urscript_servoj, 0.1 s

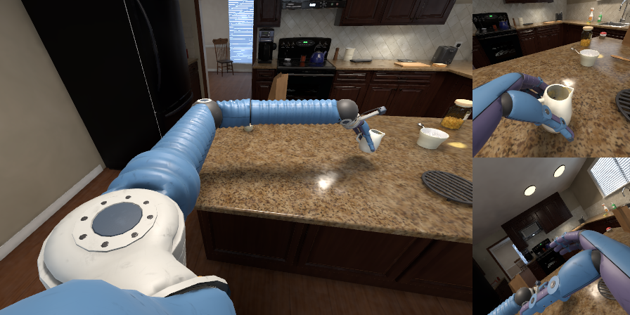R joints 54 32 -32 121 -127 41 -87, 670 13 429, 4 100 -6, 97 -2 24, 116, tips 15 -27 139, 23 111 142, 6 111 142, -11 112 137. L joints 82 56 -82 95 51 -49 99, 901 322 120, 35 -53 -77, -84 -55 -1, 71, tips 15 1 144, 22 -83 143, 5 -86 143, -10 -82 138. Torso joints 398. Head 54 34. Camera 57 74 547, 47 67 -58, 81 -58 -2
servoj([0.9473, 0.5532, -0.5534, 2.1098, -2.2195, 0.7138, -1.5227]) # right
rq_move(0) # right
set_thumb([0.015, -0.027, 0.139]) # right
set_index([0.023, 0.111, 0.142]) # right
set_middle([0.006, 0.111, 0.142]) # right
set_ring([-0.011, 0.112, 0.137]) # right
servoj([1.4328, 0.9737, -1.4349, 1.6541, 0.8858, -0.8465, 1.7204]) # left
rq_move(100) # left
set_thumb([0.015, 0.001, 0.144]) # left
set_index([0.022, -0.083, 0.143]) # left
set_middle([0.005, -0.086, 0.143]) # left
set_ring([-0.010, -0.082, 0.138]) # left
set_torso([0.398])
set_head([0.9510, 0.6014])

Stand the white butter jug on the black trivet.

servoj([0.9458, 0.5535, -0.5536, 2.1105, -2.2202, 0.7133, -1.5228]) # right
set_ring([-0.011, 0.111, 0.137]) # right
servoj([1.4318, 0.8921, -1.4360, 1.6120, 0.8579, -0.8346, 1.7530]) # left
rq_move(132) # left
set_thumb([0.016, -0.030, 0.146]) # left
set_index([0.020, -0.061, 0.139]) # left
set_middle([0.006, -0.073, 0.141]) # left
set_ring([-0.009, -0.076, 0.137]) # left
set_head([0.9481, 0.6011])
